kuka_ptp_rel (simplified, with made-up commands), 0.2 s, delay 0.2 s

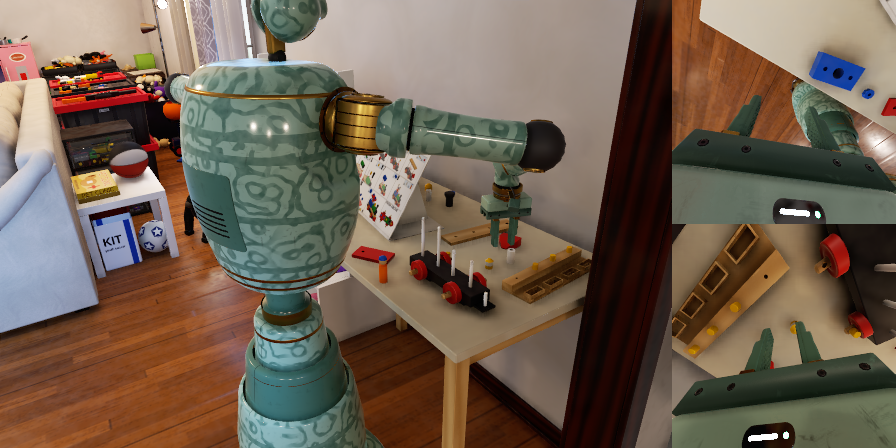R joints 83 55 -104 95 -123 79 -32, 459 -319 99, 0 0 -100, -80 61 0, 32. L joints 80 86 -93 130 105 -92 73, 318 373 181, 0 0 -100, 1 -100 0, 62. Torso joints 376. Base. Camera -612 -880 711, 61 67 -43, 72 -69 -6

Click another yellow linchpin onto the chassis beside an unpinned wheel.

R: PTP_REL {A1 -2.53, A2 -0.26, A3 3.30, A4 -6.10, A5 1.20, A6 0.53, A7 15.25}
L: PTP_REL {A1 0.00, A2 -0.03, A3 0.00, A4 -0.08, A5 0.02, A6 0.01, A7 -0.05}
